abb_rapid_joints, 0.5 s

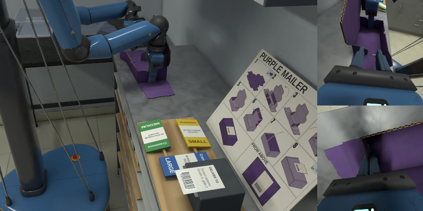R joints -17 7 94 2 -107 16, 439 -98 16, -9 0 -100, -3 100 0, 7. L joints 18 1 91 62 -106 84, 426 132 76, 3 -89 -46, -100 -3 -1, 36. Torso joints 750. Base. Camera 170 -1210 637, 22 81 -55, 97 -24 4
T_ROB_R: MoveAbsJ [-17.0,7.4,94.3,1.6,-107.1,16.0], vmax, fine, tool0;
T_ROB_R: g_MoveTo 6.8;
T_ROB_L: MoveAbsJ [18.3,0.9,91.5,62.2,-105.8,84.2], vmax, fine, tool0;
T_ROB_L: g_MoveTo 35.9;
Set_torso [749.6];
Set_base [0.0,0.0,0.0];

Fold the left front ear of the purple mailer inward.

T_ROB_R: MoveAbsJ [-16.8,7.6,91.7,1.7,-105.3,15.9], vmax, fine, tool0;
T_ROB_R: g_MoveTo 5.8;
T_ROB_L: MoveAbsJ [20.7,-17.1,114.6,55.0,-110.0,85.1], vmax, fine, tool0;
Set_torso [748.4];
Set_base [-0.1,0.0,0.0];
